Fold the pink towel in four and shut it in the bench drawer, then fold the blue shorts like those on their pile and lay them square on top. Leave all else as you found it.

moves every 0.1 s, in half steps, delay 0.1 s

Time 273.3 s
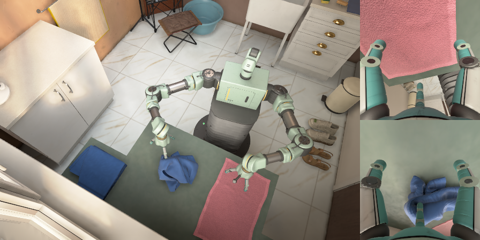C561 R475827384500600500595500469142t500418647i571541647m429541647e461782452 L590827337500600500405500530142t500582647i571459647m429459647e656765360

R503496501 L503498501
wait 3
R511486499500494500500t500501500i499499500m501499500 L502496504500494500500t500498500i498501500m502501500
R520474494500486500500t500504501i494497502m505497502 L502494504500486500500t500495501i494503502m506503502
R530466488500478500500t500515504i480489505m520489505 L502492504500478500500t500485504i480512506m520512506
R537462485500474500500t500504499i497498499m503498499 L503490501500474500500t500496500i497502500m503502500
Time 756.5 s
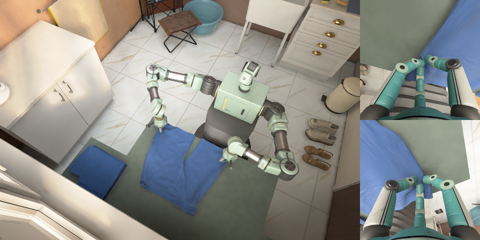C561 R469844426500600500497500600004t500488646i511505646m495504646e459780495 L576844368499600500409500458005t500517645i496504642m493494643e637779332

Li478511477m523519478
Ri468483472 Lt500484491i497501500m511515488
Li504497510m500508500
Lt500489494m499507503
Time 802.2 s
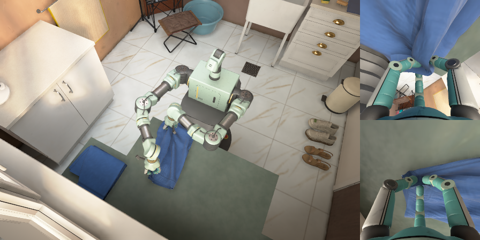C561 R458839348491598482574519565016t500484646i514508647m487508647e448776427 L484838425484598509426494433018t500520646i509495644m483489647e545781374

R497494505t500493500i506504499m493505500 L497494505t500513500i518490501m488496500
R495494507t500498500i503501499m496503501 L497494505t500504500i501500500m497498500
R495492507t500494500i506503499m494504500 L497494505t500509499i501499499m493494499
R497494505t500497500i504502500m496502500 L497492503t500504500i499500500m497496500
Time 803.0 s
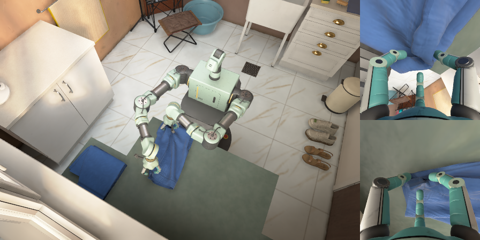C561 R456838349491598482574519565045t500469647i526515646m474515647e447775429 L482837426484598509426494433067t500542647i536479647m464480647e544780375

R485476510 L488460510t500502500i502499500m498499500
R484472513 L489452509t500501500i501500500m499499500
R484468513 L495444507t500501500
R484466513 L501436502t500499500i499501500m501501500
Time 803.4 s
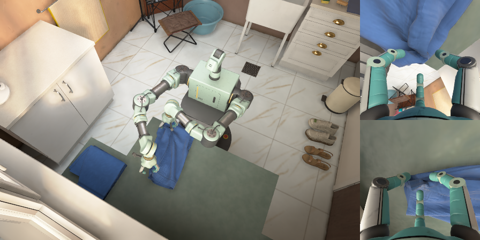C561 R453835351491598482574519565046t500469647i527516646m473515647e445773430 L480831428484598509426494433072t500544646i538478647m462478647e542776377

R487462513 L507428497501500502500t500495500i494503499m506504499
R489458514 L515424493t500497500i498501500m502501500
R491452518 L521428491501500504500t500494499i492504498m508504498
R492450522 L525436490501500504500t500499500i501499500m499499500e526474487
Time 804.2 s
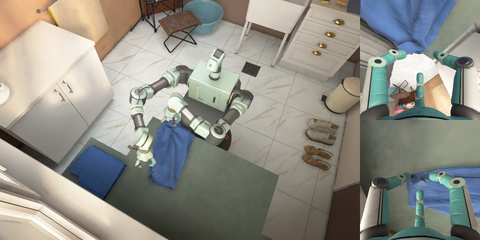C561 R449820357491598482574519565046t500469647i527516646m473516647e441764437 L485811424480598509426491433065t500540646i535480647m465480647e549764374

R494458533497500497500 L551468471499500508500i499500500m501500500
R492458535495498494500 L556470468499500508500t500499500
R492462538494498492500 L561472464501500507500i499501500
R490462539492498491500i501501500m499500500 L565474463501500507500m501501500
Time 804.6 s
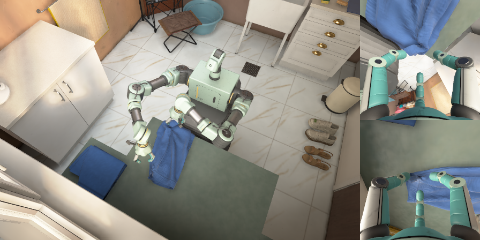C561 R448814362493598480574518565048t500468647i528516647m472516647e437761443 L493806419476597509427488433064t500539646i535480647m465480647e559762369

R490466542492498491500 L570476459499500506500i499501500
R491468543494498489500 L573480457499500506500
R491470543495500491500 L574482455499498506500
R491472543495500491500t500499500 L576486454499498506500m501500500
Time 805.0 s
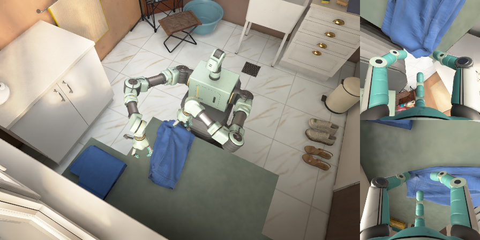C561 R446809369499597476574517565049t500468647i529517647m471516647e432760451 L504803412472596509427485433062t500539646i534480647m466481647e572762363

R491474543495500494500 L576488454499500506500t500496499i495503499m505503499
R491476543495498494500 L576490454499500506500t500499500i499500500m501500500
R493480542495498494500 L573492457499500506500
R493482539495500494500t500499500i501500500m499501500 L570494459499500506500i501499500
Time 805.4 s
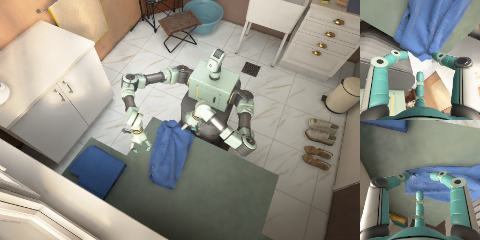C561 R444806374502596474575516564050t500467647i529517647m471516647e428760457 L514801406469595508428483433058t500537646i532482646m469482646e584763359

R495484535495500494500 L564496461m499500500
R494486531496500495500 L556496468500500503500
R498490523 L539498479
L522498490
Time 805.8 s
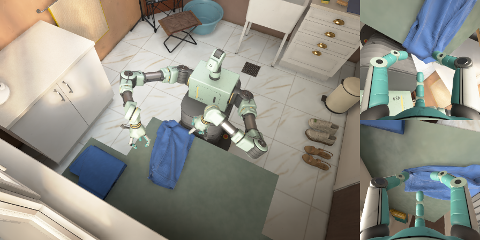C561 R443804380505596471575515564052t500466647i529517647m471517647e425760464 L524801399467594508428481433060t500538646i532481646m467481646e598766357

hold
hold
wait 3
L503498500
hold
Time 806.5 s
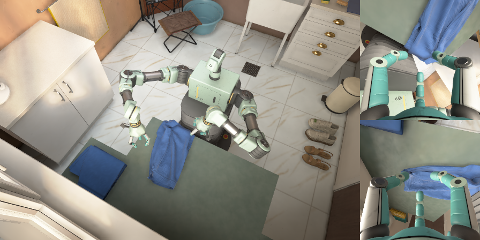C561 R443804381506596471575515564052t500466647i529517647m471517647e424760465 L526801398467594508429481433060t500538646i532481646m467481646e601766357

hold
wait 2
B494497500
B482491500
L502496506498500501500 B469485500
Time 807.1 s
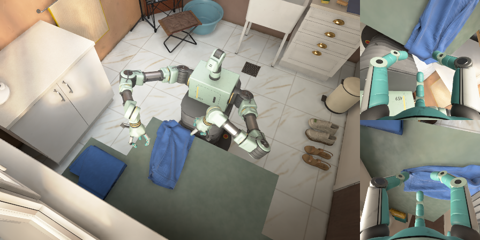C561 R443804382506596472575514564052t500466647i529517647m471517647e425760468 L526802400467594509429481433060t500538646i532481646m467481646e601766360

B458479499
B449475499
B443472499
B441471500
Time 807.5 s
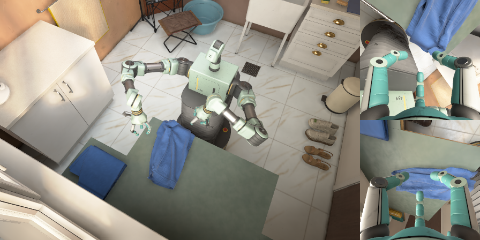C561 R444803403505596471575515564052t500466647i529517647m471517647e425760484 L527801420466594508428480433060t500538646i532481646m467481646e602766375

B443472499
B447474499
B454477499
B463482500
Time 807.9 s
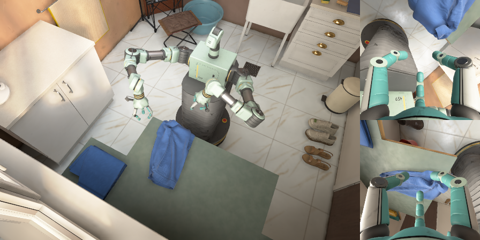C561 R444803431505596471575515564052t500466647i529517647m471517647e426761515 L527801448467594508428480433060t500538646i532481646m467481646e603766406

B475488500
B488494500
hold
hold
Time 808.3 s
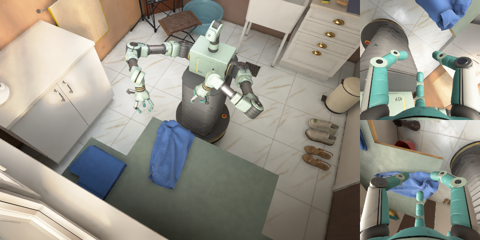C561 R445804438505596471575515564052t500466647i529517647m471517647e427761522 L528801455466594508428480433060t500538646i532481646m467481646e604767414

hold
hold
hold
hold
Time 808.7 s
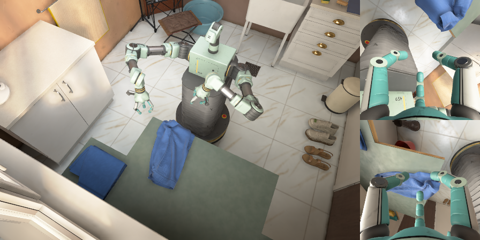C561 R445804437505596471575515564052t500466647i529517647m471517647e427760522 L528801455466594508428480433060t500538646i532481646m467481646e603766413

hold
hold
hold
hold
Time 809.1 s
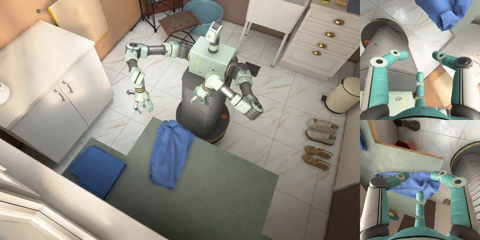C561 R445804438505596471575515564052t500466647i529517647m471517647e427760522 L528801455467594508428480433060t500538646i532481646m467481646e603766414

hold
R509498508498496504500 L513500494497504503500
R517500515497490505500 L524504485492510506500
R525502518495486509500 L535508477489514509500
R530502522493482511500t500501500i498499500m502499500 L543508473488516510500m501500500
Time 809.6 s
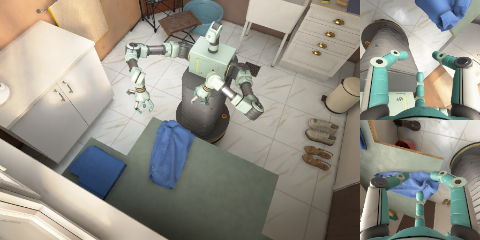C561 R445804438505595471574516565052t500466647i529517647m471517647e426760523 L529801454466594508427479435060t500538646i532481646m467481646e605767414

R535502523493480513500i499500500m501500500 L546510471486518511500t500499500
R536504525493478513500 L549510468484520513500
R537506527493478513500 L552512465483522514500
R540506527494476515500 L553512464481522515500
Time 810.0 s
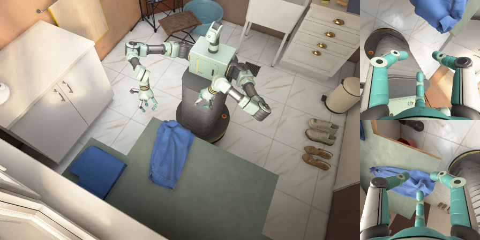C561 R450805442502595467566524572050t500467647i528516647m472517647e425761526 L536803449461592504423470444059t500537646i532481646m468481646e617770414

R543508527493474516500 L555516463481524515500i499501500
R544508526491474518500 L555516463481526515500
R544512526491472518500 L555518463480526516500
R546512525491472518500t500501500i499499500m501499500 L555518463480528516500
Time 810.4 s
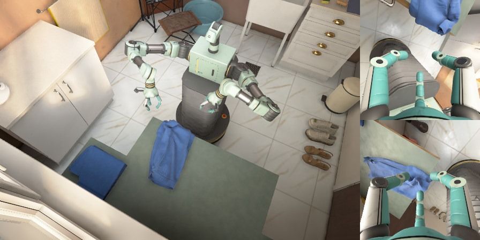C561 R457806445498593464553532579050t500467647i528516647m472517647e424761528 L544806443453588501420458458058t500537646i532481646m468481646e633776417

R546514525491470518500i500499500m500499500 L552518463478528518500t500496499i496503499m505503499
R547514523490470519500 L551518464477528516500t500500501i500500501m500501500
R548516520490468519500 L548520464474528516500t500500501
R548518518490468519500t500501500i498500500m501499500 L545520466473528514500i502499501
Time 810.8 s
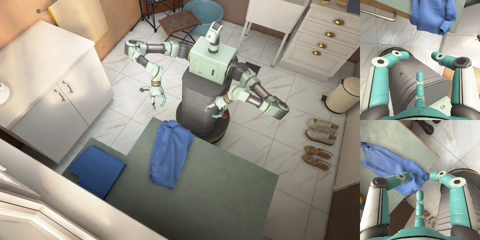C561 R465809449494590457534542584049t500468647i528516647m472516647e424761529 L553809436444583499419445479055t500536647i530483646m470483646e653783426

R547518513490468519500i499500500m501500500 L542522469472530513500
R547520511491468520500i499500500m502499500 L539522468471528508500t500500499m500499500
R546520506491468523500m501500500 L539522468468528505500
R545520505492470525500t500501500i499499500m501499500 L537522470467528504500
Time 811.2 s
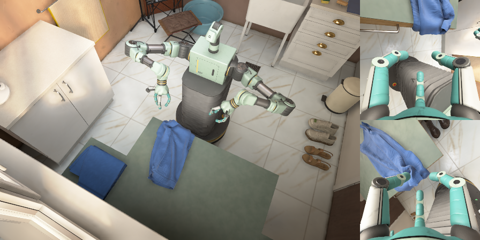C561 R472812451493587451513549586046t500469647i527516647m473515647e425761526 L559813430438578496422438501057t500536647i532482647m469482646e664787434

R545522502496472527500i499500500m500501500 L537522472467528504500
R545522502497476528500i499499500m501499500 L535522474467528504500
R546524499500478531500i500501500m500500501 L533522473467526504500
R546524496500478531500i500500501m500499500 L531522475467526504500
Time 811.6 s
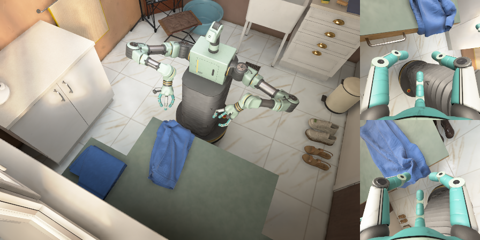C561 R478815451489584448495552585045t500469646i526515646m474516647e428759521 L564816426436576492424438521057t500536646i532482647m469482646e670788440

R546526496500478531500i500500501 L528522474467526504500
R545526495498480530500i500499500 L527522476468524502500
R543528496498480530500e558474429 L524520478470524504500
R542528494500480528500 L522520482471524503500
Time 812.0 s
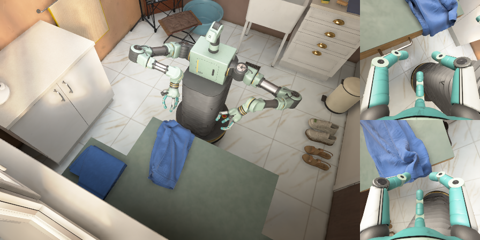C561 R487820450479581445474549583045t500470646i526515647m474515647e437754507 L570821421432573488431443545057t500536646i532482647m469482646e677788448

R541528493500480528500 L520520484473524504500
R539526491500482526500i499500500m501500500 L519518485473522504500
R538526490499484524500t500501500 L514518486474520503500
R535524489498484523500 L513516487476518502500
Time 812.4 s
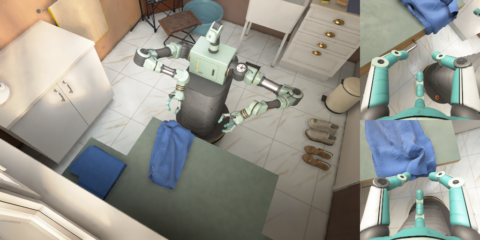C561 R492824448474578443459544580044t500470646i526515647m474515647e445751499 L572824418429569487438449560057t500536646i532482647m469482646e679788452

R532524492499486521500 L508516491478518502500
R529522492499486521500i499499500m501500500 L508514491478518502500
R526520491500488518500i499500500 L505512493481516502500
R524518491500488516500i500500499 L505512493484514503500
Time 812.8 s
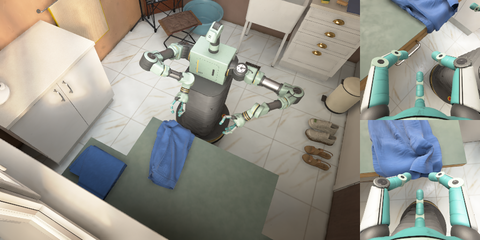C561 R498829446469574440448539576043t500470646i525514647m475515647e455750490 L574827416427567485446456572057t500536646i532482647m469482646e681787454

R516512495500492510500i501500500 L503508497488508502500
Ri501500500
hold
hold
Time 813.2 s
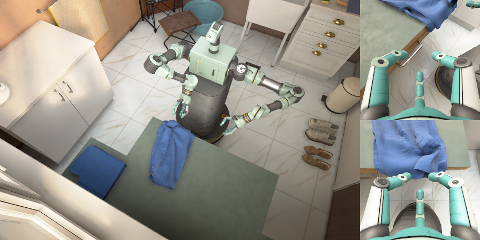C561 R501831445467572439441535573042t500470646i525514646m475515647e462750485 L575829414425564485451462578057t500536646i532482647m469482646e682787456

hold
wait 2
L497496503
hold
hold
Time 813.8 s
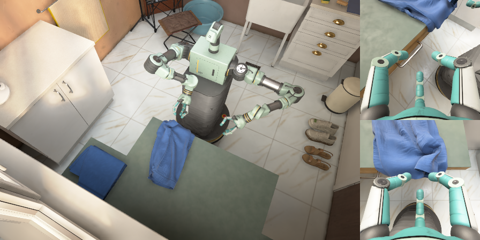C561 R501831445467572439441535573042t500470646i525514646m475515647e462750485 L575829414425565484451462578057t500536646i532482647m469482646e682787456

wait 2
R496506501m499500500
R493514498t500499500i501501500m499501500
R491524495
R488528492m498501500
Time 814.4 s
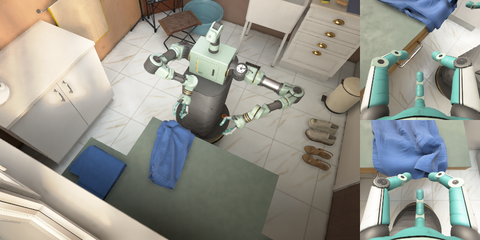C561 R500832444467572439441535573043t500470646i525514646m475515647e461751485 L575829414425565484451462578057t500536646i532482647m469482646e681787455

R487530490t500499500i501501500
R487528487t500498500i502501500
R485522484
R485516481t500499500
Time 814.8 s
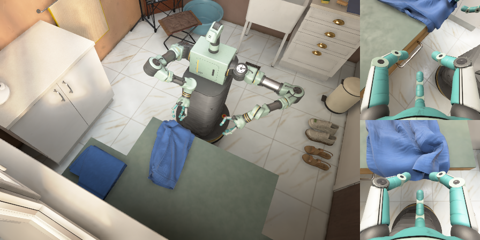C561 R498838442467572439441535573047t500468647i527516647m473516647e460756483 L575829414425565484451462578057t500536646i532482647m469482646e681787455

R484508477
R484502477
R484498474
R483498473
